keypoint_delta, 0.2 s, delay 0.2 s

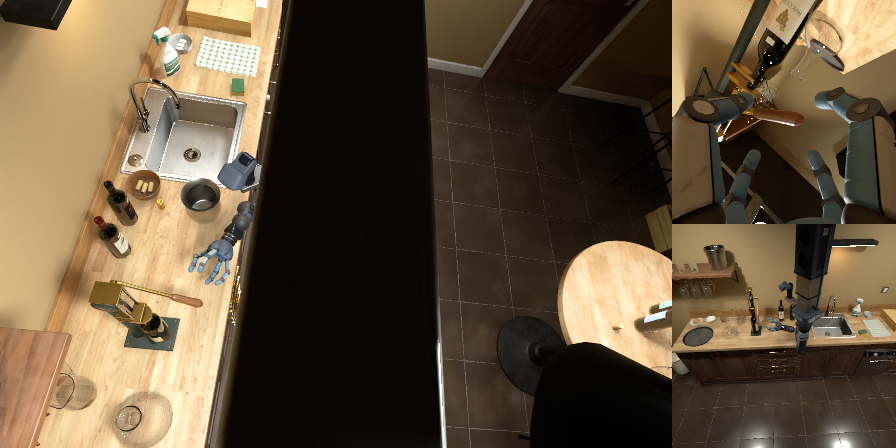R -220 1533 497, -44 -1 -90, 89 -16 -43, 97, tips 0 -56 147, 56 0 147, 0 57 147, -56 0 146. Base. Camera 1793, 16 89 43, 98 -18 0

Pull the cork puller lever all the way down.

done
